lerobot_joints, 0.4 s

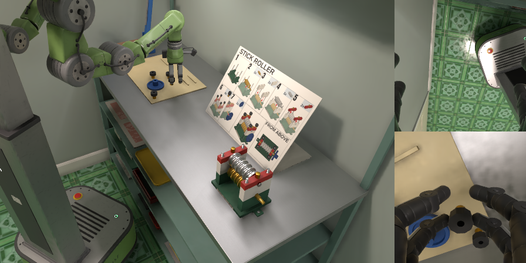R joints 8 -11 75 39 133 130 -90, 519 -261 81, 0 0 -100, -82 -57 0, 19, tips 18 -18 147, 18 18 147, -18 20 147, -18 -20 147. L joints 10 -37 92 64 74 -164 132, 418 257 161, 0 0 -100, -38 -92 0, 126, tips 18 74 147, 18 -74 147, -18 -74 147, -18 74 147. Torso joints 717. Base. Camera -535 -936 809, 68 36 -63, 48 -88 2
{"right_j1.pos": 8.3, "right_j2.pos": -10.6, "right_j3.pos": 75.2, "right_j4.pos": 38.7, "right_j5.pos": 133.2, "right_j6.pos": 129.6, "right_j7.pos": -89.9, "right_grip.pos": 15, "right_thumb_x.pos": 18.3, "right_thumb_y.pos": -17.7, "right_thumb_z.pos": 146.7, "right_index_x.pos": 18.4, "right_index_y.pos": 17.7, "right_index_z.pos": 146.5, "right_middle_x.pos": -18.4, "right_middle_y.pos": 20.0, "right_middle_z.pos": 147.0, "right_ring_x.pos": -18.4, "right_ring_y.pos": -19.9, "right_ring_z.pos": 146.8, "left_j1.pos": 10.1, "left_j2.pos": -37.4, "left_j3.pos": 91.8, "left_j4.pos": 63.7, "left_j5.pos": 74.4, "left_j6.pos": -164.1, "left_j7.pos": 131.8, "left_grip.pos": 100, "left_thumb_x.pos": 18.4, "left_thumb_y.pos": 74.0, "left_thumb_z.pos": 146.6, "left_index_x.pos": 18.4, "left_index_y.pos": -74.1, "left_index_z.pos": 146.5, "left_middle_x.pos": -18.4, "left_middle_y.pos": -74.1, "left_middle_z.pos": 146.5, "left_ring_x.pos": -18.4, "left_ring_y.pos": 74.1, "left_ring_z.pos": 146.5, "t1.pos": 717.4, "forward.pos": 0.0, "left.pos": 0.0, "turn_left.pos": 0.0}

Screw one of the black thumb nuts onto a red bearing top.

{"right_j1.pos": 10.2, "right_j2.pos": -13.0, "right_j3.pos": 78.3, "right_j4.pos": 39.0, "right_j5.pos": 132.1, "right_j6.pos": 131.4, "right_j7.pos": -93.0, "right_grip.pos": 15, "right_thumb_x.pos": 18.3, "right_thumb_y.pos": -17.6, "right_thumb_z.pos": 146.8, "right_index_x.pos": 18.4, "right_index_y.pos": 17.5, "right_index_z.pos": 146.5, "right_middle_x.pos": -18.4, "right_middle_y.pos": 9.0, "right_middle_z.pos": 143.0, "right_ring_x.pos": -18.4, "right_ring_y.pos": -7.9, "right_ring_z.pos": 142.7, "left_j1.pos": 10.1, "left_j2.pos": -37.5, "left_j3.pos": 91.9, "left_j4.pos": 63.8, "left_j5.pos": 74.4, "left_j6.pos": -164.1, "left_j7.pos": 131.9, "left_grip.pos": 100, "left_thumb_x.pos": 18.4, "left_thumb_y.pos": 74.0, "left_thumb_z.pos": 146.6, "left_index_x.pos": 18.4, "left_index_y.pos": -74.1, "left_index_z.pos": 146.5, "left_middle_x.pos": -18.4, "left_middle_y.pos": -74.1, "left_middle_z.pos": 146.5, "left_ring_x.pos": -18.4, "left_ring_y.pos": 74.1, "left_ring_z.pos": 146.5, "t1.pos": 717.4, "forward.pos": -0.2, "left.pos": -0.1, "turn_left.pos": 0.0}
